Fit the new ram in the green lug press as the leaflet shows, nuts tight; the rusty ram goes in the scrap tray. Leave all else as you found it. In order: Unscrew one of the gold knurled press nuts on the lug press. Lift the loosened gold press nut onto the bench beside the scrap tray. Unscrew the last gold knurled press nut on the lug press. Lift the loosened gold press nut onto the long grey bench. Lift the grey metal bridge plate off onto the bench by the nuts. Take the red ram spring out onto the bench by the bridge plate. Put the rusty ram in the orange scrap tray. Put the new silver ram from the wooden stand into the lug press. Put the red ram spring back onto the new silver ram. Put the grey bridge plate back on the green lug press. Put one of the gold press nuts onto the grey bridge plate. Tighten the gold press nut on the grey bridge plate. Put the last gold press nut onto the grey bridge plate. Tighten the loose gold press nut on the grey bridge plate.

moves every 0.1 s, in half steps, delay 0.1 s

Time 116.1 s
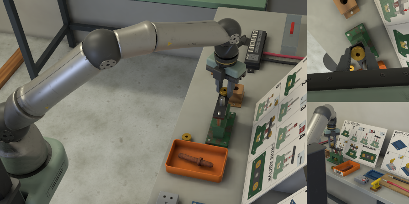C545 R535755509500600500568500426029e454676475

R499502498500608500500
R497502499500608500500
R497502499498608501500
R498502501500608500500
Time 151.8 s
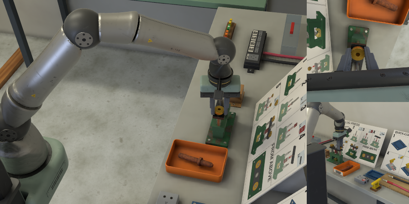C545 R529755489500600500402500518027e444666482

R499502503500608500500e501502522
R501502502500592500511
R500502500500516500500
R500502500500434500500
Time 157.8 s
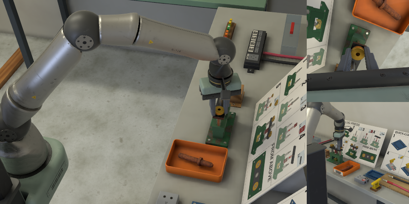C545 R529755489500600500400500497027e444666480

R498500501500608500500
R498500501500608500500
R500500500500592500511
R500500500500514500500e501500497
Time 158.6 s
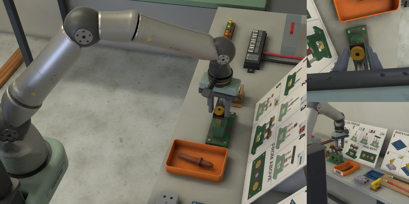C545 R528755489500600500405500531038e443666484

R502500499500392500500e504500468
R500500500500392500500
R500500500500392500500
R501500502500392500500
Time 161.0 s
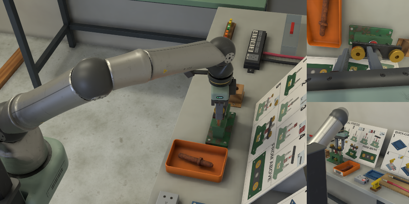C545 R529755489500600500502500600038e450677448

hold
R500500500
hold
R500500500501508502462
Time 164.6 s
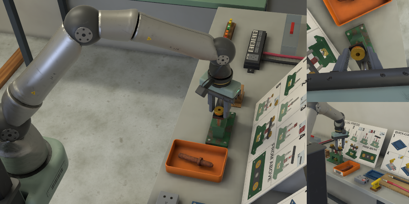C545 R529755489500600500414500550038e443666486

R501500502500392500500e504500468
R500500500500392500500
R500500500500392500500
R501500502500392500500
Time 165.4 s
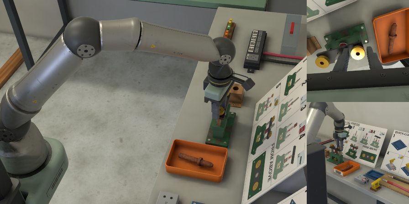C545 R529755489500600500459500409038e445666473

R500502500500392500500
R500502500500392500500e504508470
R500500500500392500500
R500498500500392500500
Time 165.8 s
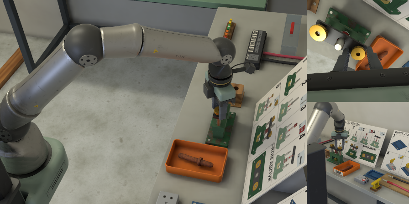C545 R529755489500600500530500405038e446668467

R500500500500392500500
R500502500500392500500e506512469
R500500500500394500500
R502500499500394500500
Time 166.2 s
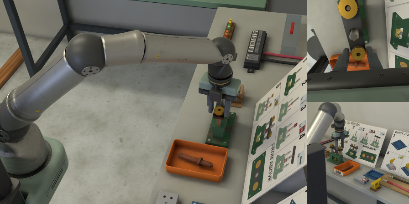C545 R529755489500600500595500469038e447670461

R500500500500392500500
R500500500500392500500
R500500500500392500500e508516468
R500502500500392500500
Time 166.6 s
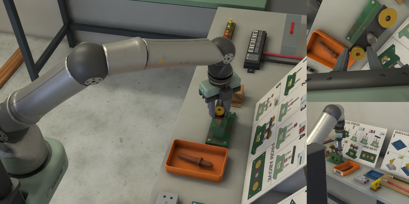C545 R529755489500600500587500549038e448672456

R499502498500392500500
R500500500500394500500
R500500500500394500500e508522473
R500500500500400500500
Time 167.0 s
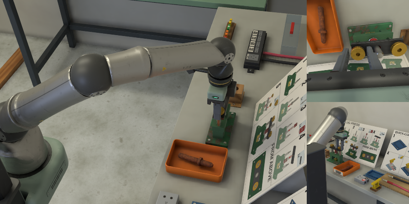C545 R529755489500600500522500597038e450676450

R500500500500438500500
R500500500500480500500
hold
hold
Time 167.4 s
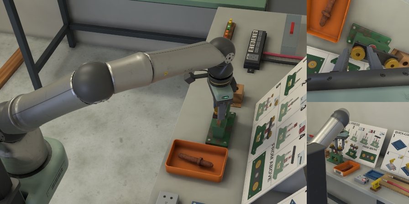C545 R529755489500600500484500599038e451679446

R501500502500546500462
R501500502500592500500
R500498500500606500500
R500498500500608500500e493484520
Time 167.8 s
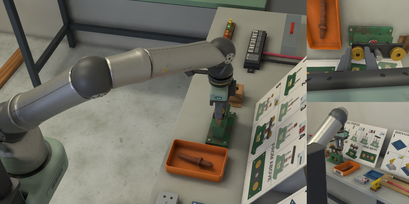C545 R529756489500600500529500596027e450677449

R500498500500608500500
R500498500500608500500
R500498500500608500500
R500498500500608500500
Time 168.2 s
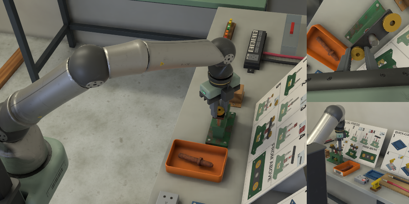C545 R529756489500600500591500542027e449673454

R500498500500608500500
R499498498500608500500e494490522
R499498498498608501500
R499498498498608501500
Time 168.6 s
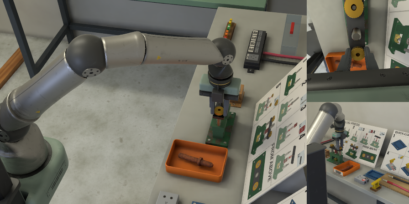C545 R529756489500600500592500461027e447670460

R497498499498608501500
R497498499500608500500
R497498499500608500500e496492521
R498498501500608500500
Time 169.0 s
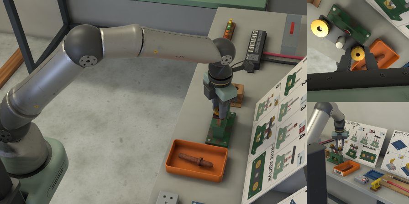C545 R529756489501600500533500406027e446668467

R498498501501606502500
R498498501501608502500
R498498501500608500500
R498498501500606500500e497498523
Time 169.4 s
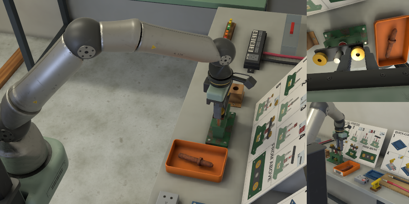C545 R529756489500600500452500412027e445666473

R498498501501606502500
R498498501501608502500
R498498501500608500500
R498498501500608500500
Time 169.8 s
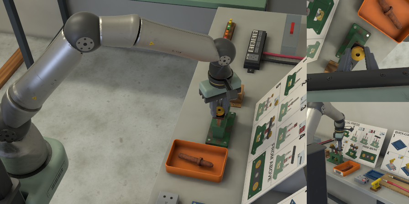C545 R529756489500600500403500477027e444666479

R498498501500608500500e499500522
R498498501500606500500
R498498501500608500500
R500498500500592500511
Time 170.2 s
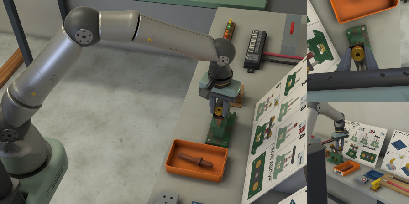C545 R529756489500600500417500556027e443666484

R500498500500514500500
R500500500500434500500e504498479
R499502498500398500500
R500500500500392500500
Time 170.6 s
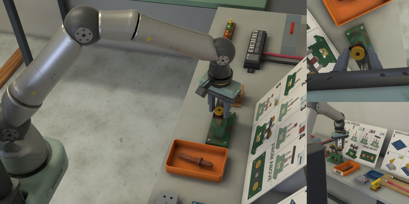C545 R529756489500600500414500550038e443666485

R501500502500392500500
R500500500500392500500
R499500498500392500500e504502470
R500500500500392500500
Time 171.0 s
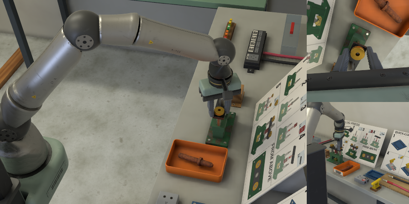C545 R529756489500600500405500469038e444666480

R500500500500392500500
R498500501500394500500
R500500500500394500500e506504469
R500500500500392500500
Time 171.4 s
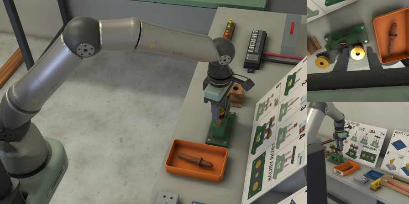C545 R528755489500600500459500409038e445666474

R500502500500392500500
R500502500500392500500
R502500499500392500500
R500498500500394500500e506510469
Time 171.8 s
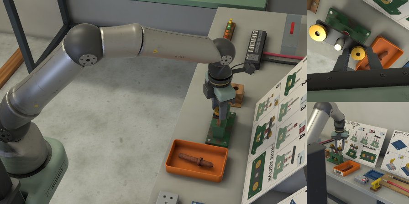C545 R529756489500600500540500408038e446667468

R500500500500392500500
R499500498500392500500
R498500501500394500500
R500500500500394500500
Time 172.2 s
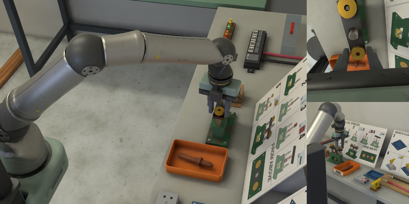C545 R529755489500600500595500468038e447670461

R502502499500392500500e509516470
R500500500500392500500
R500500500500392500500
R501500502500400500500
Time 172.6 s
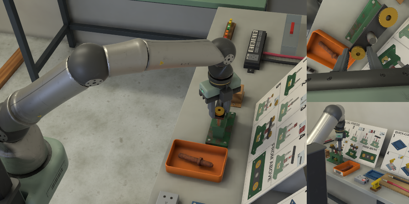C545 R529756489500600500587500549038e448673455

R500500500500440500500
hold
R498500501500498500500
R500500500500500500462
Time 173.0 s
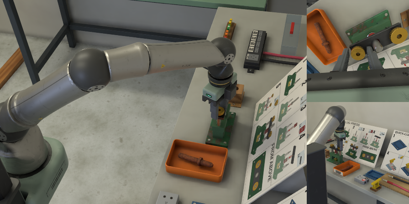C545 R529755489500600500563500578038e449674452

hold
hold
R500500500
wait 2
R500500500500546500500e497496503
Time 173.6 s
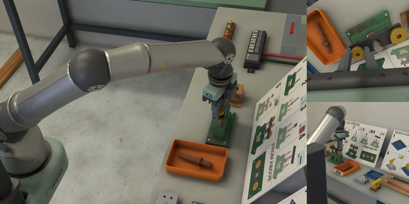C545 R529756489500600500563500578027e449674453

R500500500500592500500
R500500500500606500500
R500500500500606500500
R500500500500608500500
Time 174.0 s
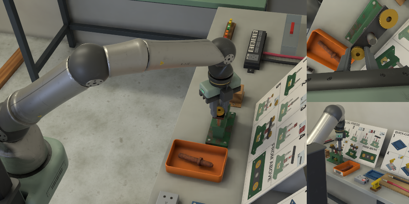C545 R529756489500600500595500532027e448672456

R499500498500608500500e492488523
R499500498500606500500
R499500498498606501500
R497500499498608501500
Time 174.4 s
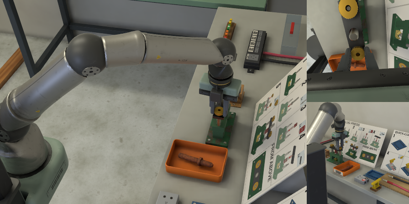C545 R529756489500600501588500452027e447669462

R497500499498608501500e495492524
R497500499498608501500
R497500499498608501500
R498500501500606500500
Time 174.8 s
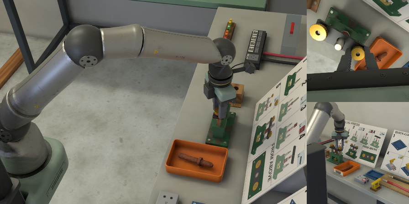C545 R529756489500600500523500403027e446667468

R498500501500604500500
R498500501501590502500
R498500501501574502500e499500513
R498500501500568500500
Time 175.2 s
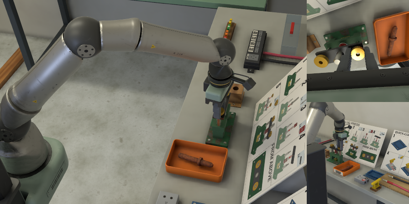C545 R529756489500600500449500414027e445666474

R498500501500564500500
R498500501501550502500
R498500501500532500500
R498500501500524500500
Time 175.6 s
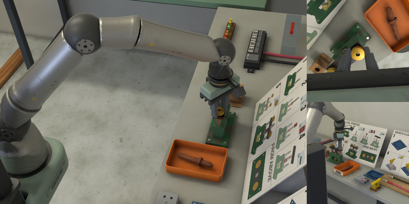C545 R529756489500600500416500446027e444666477

R500500500500494500500
hold
hold
hold
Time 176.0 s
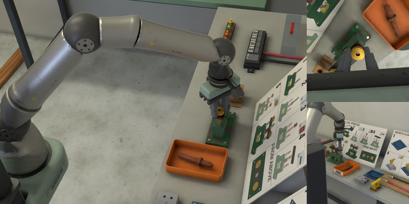C545 R529756489500600500414500449027e444666477

hold
R500500500500532500500
R500500500500562500500
R500500500500546500500
R500500500500518500500
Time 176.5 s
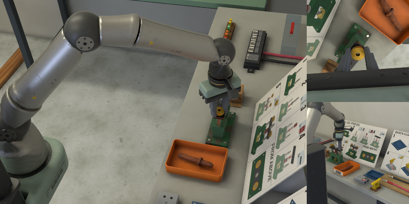C545 R529756489500600500405500468027e444666479

R500500500500508500500
hold
R500500500500506500512
hold
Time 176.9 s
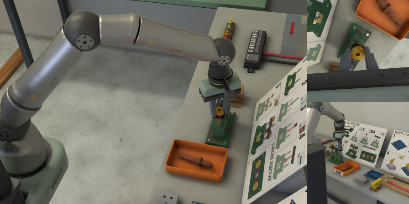C545 R529756489500600500404500474027e444666480

hold
R500500500
hold
hold
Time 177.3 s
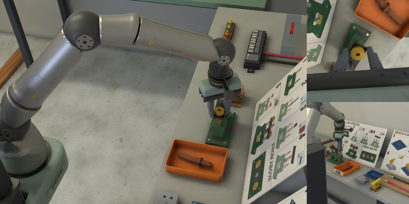C545 R529756489500600500403500476039e444666480

R500472500
R496444502502500495511
R482438510505500476500
R470450515510500458524
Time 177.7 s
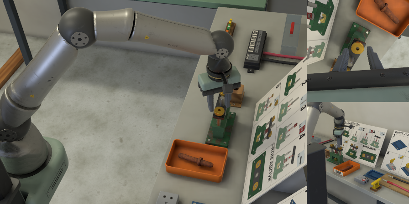C545 R529750489502600501403502476039e441664480

R459460520512500447500
R459470520513500444512
R459472522513500444500
R462474518513500449505
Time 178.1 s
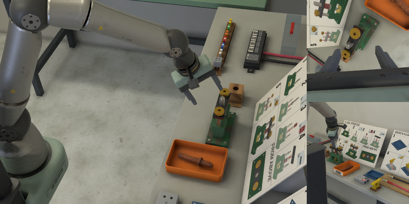C545 R519740494543589510413545478075e417648477

R469480513509500461500
R481486506506500473500
R492494506503500488500
R498498501501500497500
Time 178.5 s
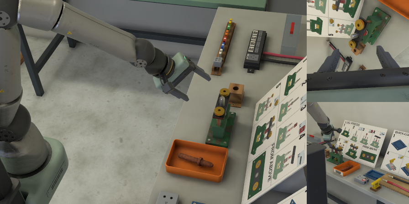C545 R513736496566574515428567482080e401642475

hold
hold
hold
hold
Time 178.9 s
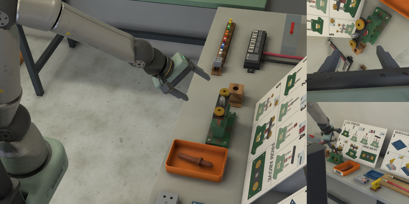C545 R513735496566574516428568482080e400642475

hold
hold
hold
hold
